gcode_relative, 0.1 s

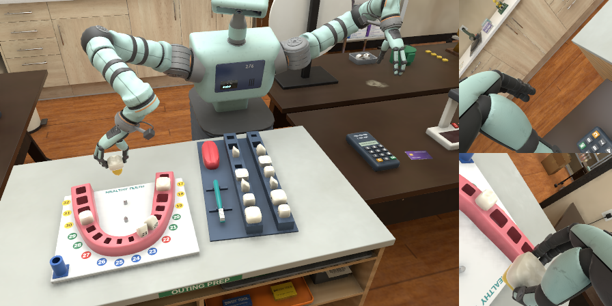R 504 -464 139, -13 0 -99, 11 -99 -1, 34, tips 12 16 104, 17 62 105, 3 63 105. L 417 414 293, 0 0 -100, -100 0 0, 81, tips 13 10 103, 18 -89 104, 3 -90 105. Base. Camera 1347 -363 733, -79 21 -58, 26 97 0

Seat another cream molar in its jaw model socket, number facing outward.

T1 G91 G1 X7.3 Y-25.5 Z-0.5 A0.0 B0.4 C1.0 S19.1
